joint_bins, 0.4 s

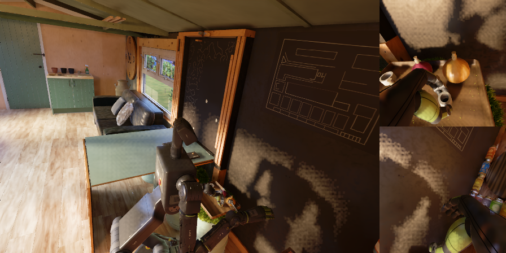R joints -8 20 6 132 2 -39 31, 488 -282 930, 77 7 -63, 63 -19 75, 70, tips 15 4 124, 21 89 125, 4 90 125, -12 90 122, -28 92 108. L joints 6 12 -27 86 -18 -51 83, 506 147 616, 29 -31 -90, -79 -61 -5, 23, tips 15 -27 124, 23 -65 125, 6 -65 126, -9 -40 57, -21 -41 52. Torso joints 367. Base. Camera -279 -902 1761, 35 86 -37, 94 -33 11

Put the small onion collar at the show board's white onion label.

128 128 128 128 128 128 128 185 128 128 128 128 128 128 128 128 128 128 128 128 128 128 128 127 129 129 134 130 123 125 21 128 128 128 128 128 128 128 128 128 128 126 127 128 128 128 128 128 128 128
